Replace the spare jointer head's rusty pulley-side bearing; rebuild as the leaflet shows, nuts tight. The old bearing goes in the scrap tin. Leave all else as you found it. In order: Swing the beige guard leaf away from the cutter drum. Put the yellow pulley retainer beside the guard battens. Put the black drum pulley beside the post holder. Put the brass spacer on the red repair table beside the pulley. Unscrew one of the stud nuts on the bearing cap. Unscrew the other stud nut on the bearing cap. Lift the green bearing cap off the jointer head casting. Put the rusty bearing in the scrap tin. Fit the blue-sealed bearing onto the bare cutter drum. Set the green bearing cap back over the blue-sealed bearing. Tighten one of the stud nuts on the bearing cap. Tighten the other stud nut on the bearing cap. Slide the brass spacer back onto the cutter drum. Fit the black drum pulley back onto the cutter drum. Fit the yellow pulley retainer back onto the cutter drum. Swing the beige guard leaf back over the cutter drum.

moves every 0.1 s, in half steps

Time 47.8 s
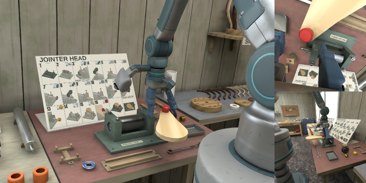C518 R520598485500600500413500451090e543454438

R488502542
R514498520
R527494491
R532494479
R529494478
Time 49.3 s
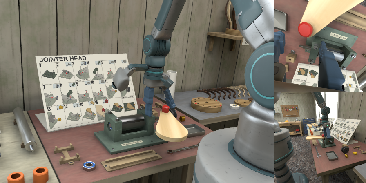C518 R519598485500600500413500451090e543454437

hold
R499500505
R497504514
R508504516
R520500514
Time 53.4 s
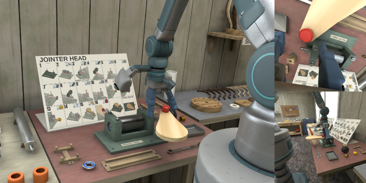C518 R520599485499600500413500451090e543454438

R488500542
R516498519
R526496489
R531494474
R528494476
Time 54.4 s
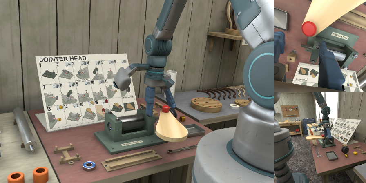C518 R520598487499600500413499450090e544454438

R493496488
hold
hold
hold
hold
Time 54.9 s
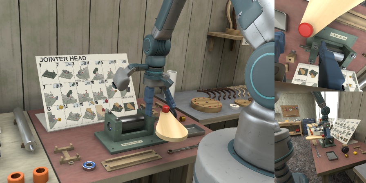C518 R520598485500600500413500451090e543454437

hold
R495488508497500507500
R485480518491500517500
R474488534484500528500
R468502545481500535500
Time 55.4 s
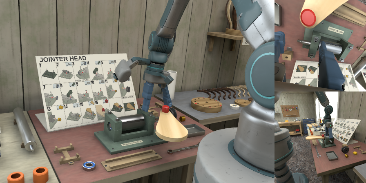C518 R515596491485599492414483451090e546455440

R476518533487500524500
R491528512494500510460
R500524500499500503460
R504516500501500502460
R503508501501500502460
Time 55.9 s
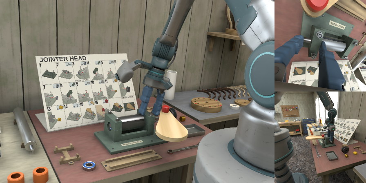C518 R514601494477596487416474452048e548463448

R502504499500500500460
R502504499
hold
hold
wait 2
R502498499
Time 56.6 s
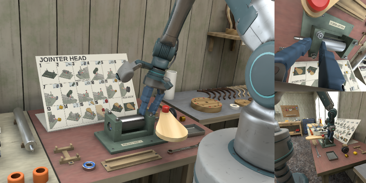C518 R514601494477596487416473452027e548463448

R502494499
R502490499
R501486497
R501484497
hold
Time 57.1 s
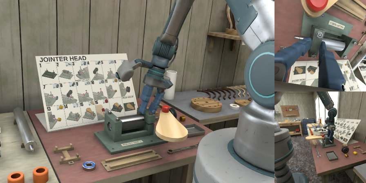C518 R514600494477596487416474452027e548462447

R501490497
hold
R502492499
R502490499
hold
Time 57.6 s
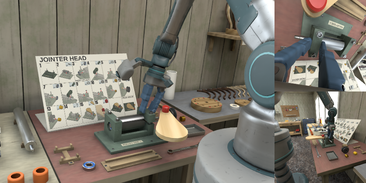C518 R514599494477596487416473452027e548461447

hold
hold
R501486497
R501474497
R501466497
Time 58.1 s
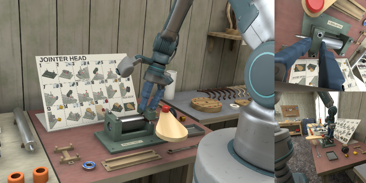C518 R514596494477596487416474452027e549460446

R501466497
R502466499
R502468499
R502468499
R501470497502498499500
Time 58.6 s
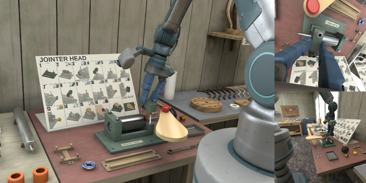C518 R514588495477597487416474452027e550456442

R497474499500492500500
R495478503500484500500
R492486507500478500500
R490492506500472500500
R490496506500470500500
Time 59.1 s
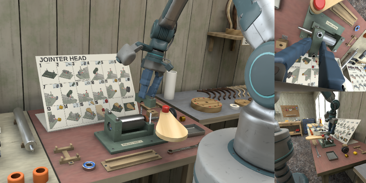C518 R512585496480596482427474437027e549456442

R488496507502470499500
R488494507502472499500
R490496506502470499500
R490496506500470500500
R491496508500470500500
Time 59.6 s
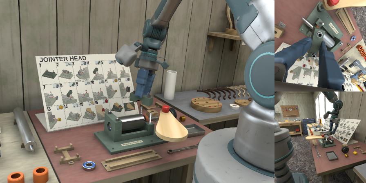C518 R509586499486597478448474419027e546460445

R489496509500472500500
R491496508501472502500
R490494506503470501500
R490496506502470499500
R489494509502470499500
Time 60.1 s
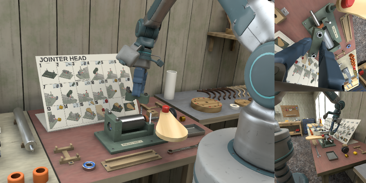C518 R506586501493597475472474407027e542465447

R489496509500470500500
R491496508500470500500
R491496508500472500500
R491494508502472499500
R491496508502470499500
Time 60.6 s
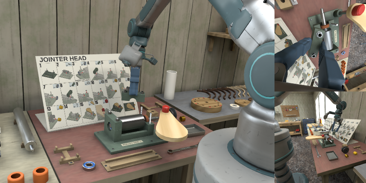C518 R503586504500597474499474403027e538469449

R489496509502470499500
R489496509500470500500
R489496509501470502500
R491494508501470502500
R491494508502472499500
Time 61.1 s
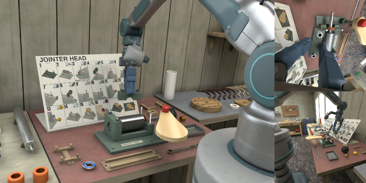C518 R500586507507597475527474407027e534474450

R492498510502472499500
R491504508500470500500
R491512508500472500500
R494526506502482499500
R497538502503490501500
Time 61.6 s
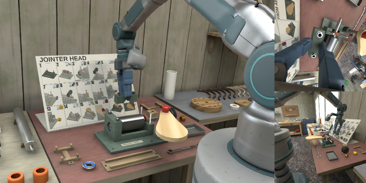C518 R498591510513597477547474416027e530480452

R499546498
R499548498
R502550499
R500548500
R502546499
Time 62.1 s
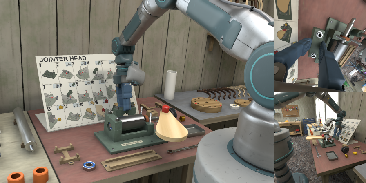C518 R498606510513597478548474416027e528488455

R501544497
R501538497
R499528498
R500518500
R501516497500500500510
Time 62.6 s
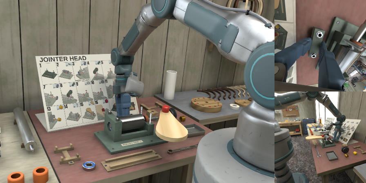C518 R498616510513597478548474416027e527495457

R501508497500500500509
hold
hold
hold
hold
R504478495
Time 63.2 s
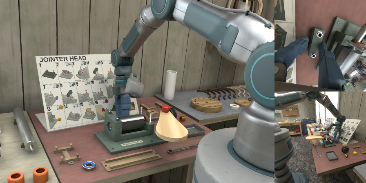C518 R498617510513597478548474416036e527496457

R505454492
R504426495500502500500
R505414492497508502500
R517426485490534503500
R530448475481564504500
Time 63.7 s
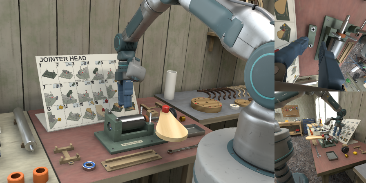C518 R499600508509596474538473412036e531484454

R536468471475580505500
R535476470473586509540
R535480470473590509540
R534478471474590506540
R535478472474588506540
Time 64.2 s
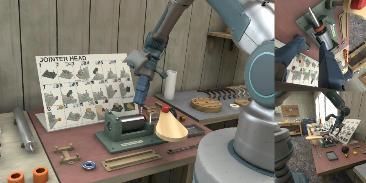C518 R508593500474588459468452418055e548475457

R534480475475586508535
R532498479479578508500
R525520483482562506500
R513544490490536503500
R504560495
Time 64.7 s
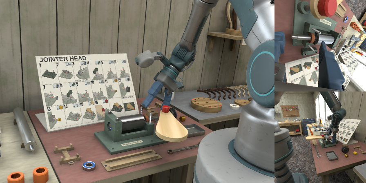C518 R515596496446579469432438461090e560470457

R498550497500500500500
R499530498
R498512504
R497502507
R504502495
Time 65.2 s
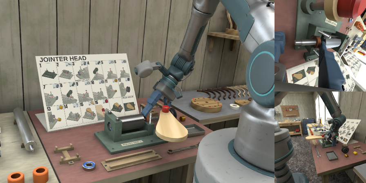C518 R515604496446578469432438461090e560476460

R511502484
R506502494
R497500511
R502500503
R512500488
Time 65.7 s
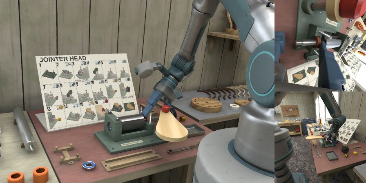C518 R516604496446578469432438461090e560476460

R508500498
R500500512
R505500504
R513500490
R507498496
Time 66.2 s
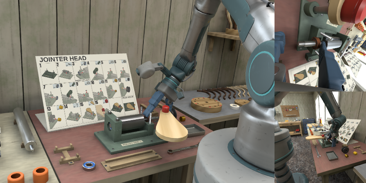C518 R517605496446579469432438461090e561476460

R494496513
R499498503
R510498485
R506496494
R494496513
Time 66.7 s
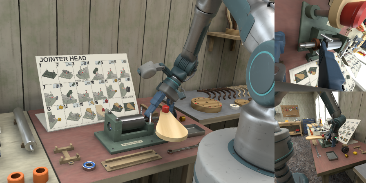C518 R518604496446579469432438461090e561476461

R499498503
R511500487
R510498497
R499498514
R504498507
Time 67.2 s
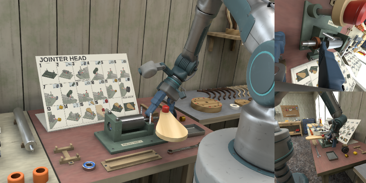C518 R519604498446579469432438461090e562477461

R513498487
R510498497
R498498515
R497498511
R503496493
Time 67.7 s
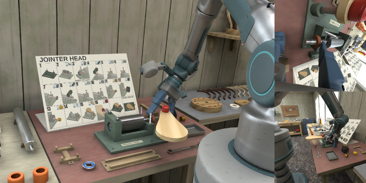C518 R520605500446579469432438461090e563478462

R502488487
R498480492
hold
hold
hold
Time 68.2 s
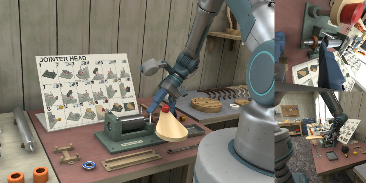C518 R520602498446579469432438461090e563475460

R501496497
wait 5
R498496497
hold
hold
R499498498
hold
R498494497
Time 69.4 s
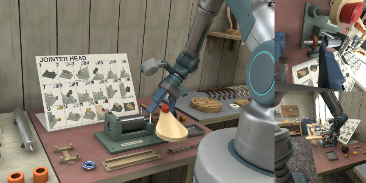C518 R520602498446579469432438461090e563475460

R500468496
R501440497500502500500
R500420500499508498500
R498420501499518494500
R499446505494544482500
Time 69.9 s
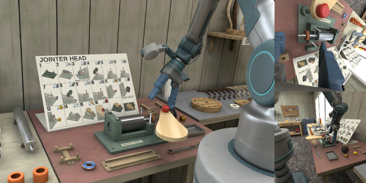C518 R520586499446581475425441469090e564464453

R497476511492570475464
R499492514491582470500
R502496515493584469500
R503496512493582469500
R503496510493576472500
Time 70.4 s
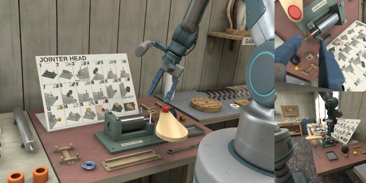C518 R521584503463593503414465538054e560452441

R503496510494570474500
R503496510495566475500
R502498508496562477500
R503516505497556479500
R505540504496548481500
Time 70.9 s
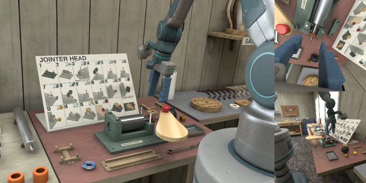C518 R521587506488599512444483581054e552451437

R504562502497530488500
R502578499
R501576497502502499500
R501566497
R501546495
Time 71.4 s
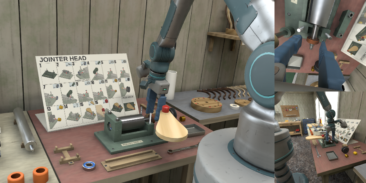C518 R522606506493599512451486586054e546462447

R503528493500500500472
R503512493
hold
hold
hold
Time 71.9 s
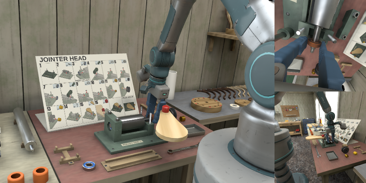C518 R522609505493599512451486586038e545465449

hold
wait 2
R510496506
R521496511
R535496519
R545496524500498500500
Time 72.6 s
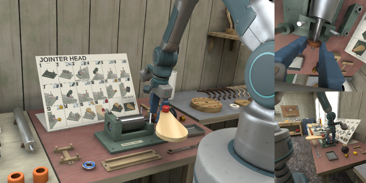C518 R526609507493599512451486586038e548465450

R552496520500484500500
R553498510502468499500
R552496497502446499500
R551494488500426500500
R551494484500416500500
